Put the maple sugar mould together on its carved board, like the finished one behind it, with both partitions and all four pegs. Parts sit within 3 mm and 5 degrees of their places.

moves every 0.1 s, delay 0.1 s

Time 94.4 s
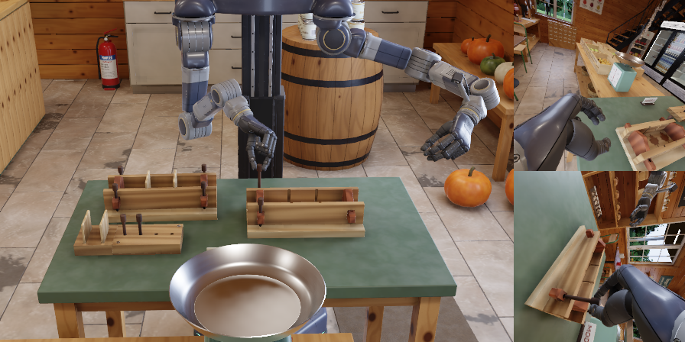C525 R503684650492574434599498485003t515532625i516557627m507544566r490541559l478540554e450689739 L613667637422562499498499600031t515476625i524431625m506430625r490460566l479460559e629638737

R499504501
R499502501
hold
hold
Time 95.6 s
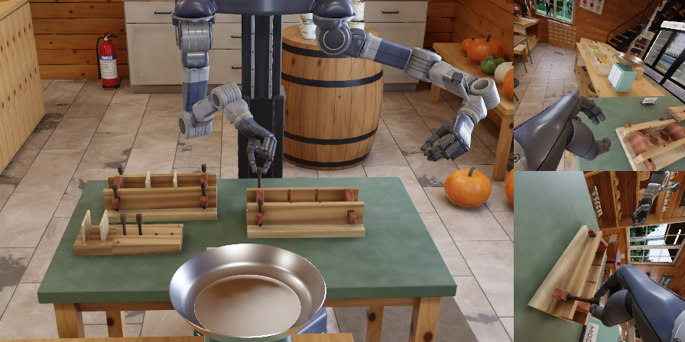C525 R503686650492574434599498485003t515532625i516557627m507544566r490541559l478540554e450689741 L613667637422562499498499600031t515476625i524431625m506430625r490460566l479460559e629638737

hold
hold
R499505501
R499511501501500500500
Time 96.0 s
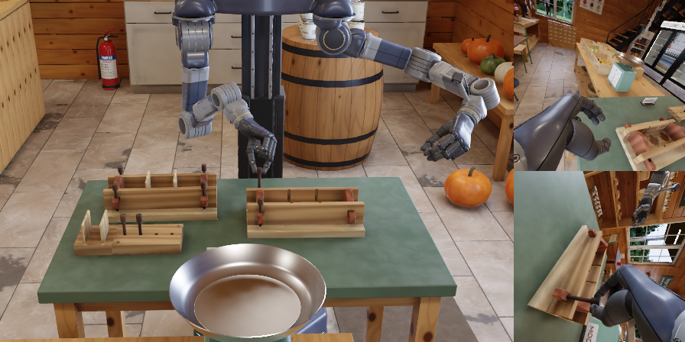C525 R503686650492574434599497485003t515532625i516557627m507544566r490541559l478540554e450689741 L613667637422562499498499600031t515476625i524431625m506430625r490460566l479460559e629638737

R498513500
R498513500
R499513501
R499511501501500500500
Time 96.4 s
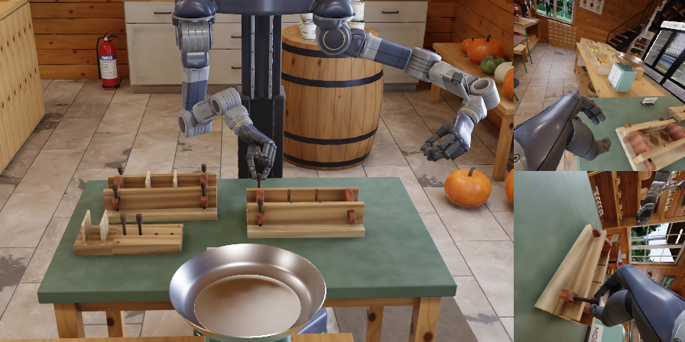C525 R503692649491575435599498485003t515532625i516557627m507544566r490541559l478540554e450688745 L613667637422562499498499600031t515476625i524431625m506430625r490460566l479460559e629638737

R499507501
hold
hold
R499499501t500505499i501493498
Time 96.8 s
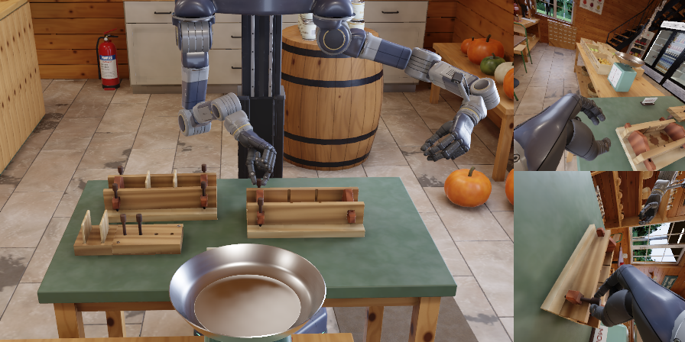C525 R503695649491576435599498484003t515532625i516557627m507544566r490541559l478540554e450688745 L613667637422562499498499600031t515476625i524431625m506430625r490460566l479460559e629638737

R499498501t500502499i500498499
Rt500499500i500501500
Rt500498500i500502500
Rt500497500i499503500
